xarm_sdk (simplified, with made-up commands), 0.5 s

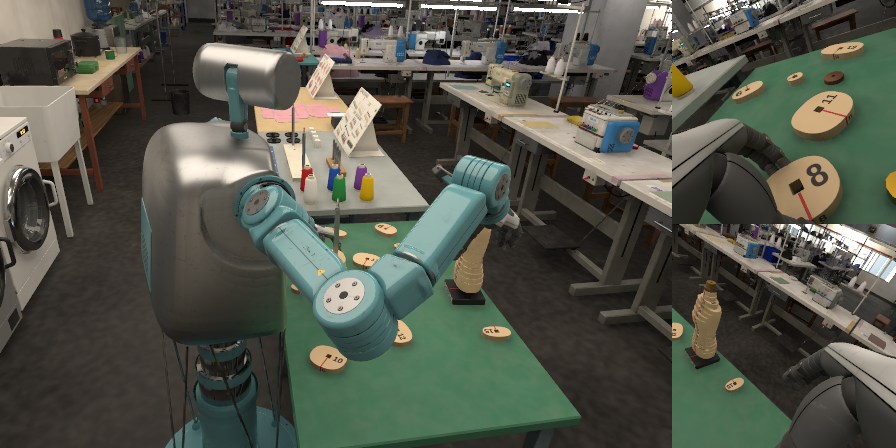R 418 -401 423, 0 31 -95, 100 0 0, 96, tips 15 -11 123, 21 103 125, 4 104 125. L 430 269 18, 12 -28 -95, -92 -38 0, 56, tips 15 -12 124, 21 -83 125, 4 -83 125. Base. Camera -180 -982 866, 40 79 -46, 90 -43 4
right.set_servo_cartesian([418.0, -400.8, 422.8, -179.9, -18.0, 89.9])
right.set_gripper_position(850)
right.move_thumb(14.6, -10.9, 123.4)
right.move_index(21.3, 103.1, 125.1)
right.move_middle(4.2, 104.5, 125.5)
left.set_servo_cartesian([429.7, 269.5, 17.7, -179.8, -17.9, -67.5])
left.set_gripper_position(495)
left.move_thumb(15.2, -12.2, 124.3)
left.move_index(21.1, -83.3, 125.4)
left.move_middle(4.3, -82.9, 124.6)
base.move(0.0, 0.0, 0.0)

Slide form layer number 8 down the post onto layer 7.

right.set_servo_cartesian([418.1, -400.7, 422.8, -179.9, -18.0, 89.9])
right.move_thumb(14.7, -11.5, 123.7)
right.move_index(21.3, 104.6, 124.9)
right.move_middle(4.3, 104.6, 125.5)
left.set_servo_cartesian([430.4, 261.8, 101.2, -180.0, -17.8, -70.2])
left.set_gripper_position(363)
left.move_thumb(18.1, -45.0, 116.4)
left.move_index(20.3, -60.8, 121.6)
left.move_middle(4.3, -70.2, 122.3)
base.move(-0.2, 0.2, 0.0)
